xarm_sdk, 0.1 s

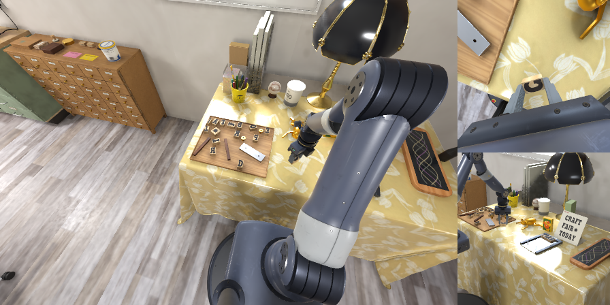R 493 -10 84, 0 1 -100, 70 -71 -1, 41. Base. Camera 10 172 751, 54 15 -83, 26 -96 0
arm.set_servo_cartesian([492.7, -10.1, 84.4, -179.6, -0.3, 44.7])
arm.set_gripper_position(316)
base.move(0.0, 0.0, 0.0)

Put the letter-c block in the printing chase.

arm.set_servo_cartesian([514.5, -75.5, 83.9, -180.0, 0.0, 51.2])
arm.set_gripper_position(270)
base.move(-0.1, 0.0, 0.0)
